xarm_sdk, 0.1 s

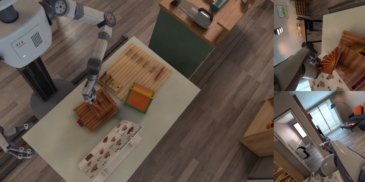R 507 -299 619, 60 74 -30, 80 -58 14, 96, tips 15 -12 123, 21 106 124, 4 106 125, -13 107 122, -28 104 102. L 475 67 248, 71 -11 -69, 27 96 12, 0, tips 17 -43 123, 21 -60 125, 4 -56 122, -10 -40 66, -21 -39 59. Base. Camera 838 -230 1581, -15 36 -92, 76 64 13
right.set_servo_cartesian([507.4, -298.7, 618.7, 154.9, -70.6, 77.6])
right.set_gripper_position(850)
right.move_thumb(14.9, -12.0, 123.1)
right.move_index(21.1, 105.6, 124.2)
right.move_middle(3.9, 106.3, 125.3)
right.move_ring(-12.5, 106.7, 121.6)
right.move_little(-28.1, 104.4, 102.2)
left.set_servo_cartesian([474.8, 66.7, 247.8, 170.0, 45.2, 157.1])
left.set_gripper_position(0)
left.move_thumb(17.2, -43.3, 122.8)
left.move_index(20.8, -60.4, 124.7)
left.move_middle(4.0, -56.0, 121.7)
left.move_ring(-9.8, -40.1, 66.4)
left.move_little(-20.9, -39.4, 59.3)
base.move(0.0, 0.0, 0.0)

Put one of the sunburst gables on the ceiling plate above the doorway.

right.set_servo_cartesian([507.3, -299.1, 618.6, 155.0, -70.7, 77.5])
left.set_servo_cartesian([475.3, 67.5, 246.6, 170.1, 45.2, 157.2])
left.move_thumb(18.1, -63.3, 113.4)
left.move_index(20.7, -52.6, 122.3)
left.move_middle(4.8, -47.5, 117.2)
left.move_ring(-9.9, -40.2, 66.6)
left.move_little(-20.6, -39.4, 59.3)
base.move(0.0, 0.2, 0.0)
